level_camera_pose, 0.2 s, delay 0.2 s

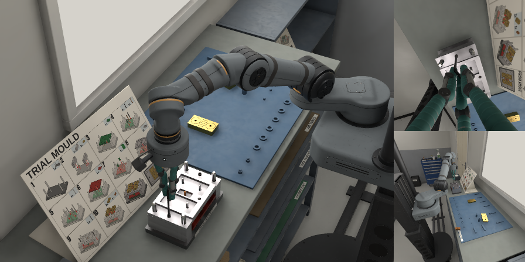R -75 1174 1063, 0 100 0, -99 0 12, 9. Base. Camera 1331, 0 67 74, 100 1 0
R481793516500600500401500512009 B500500500

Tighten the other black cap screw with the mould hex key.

R482793515500600499405500532000
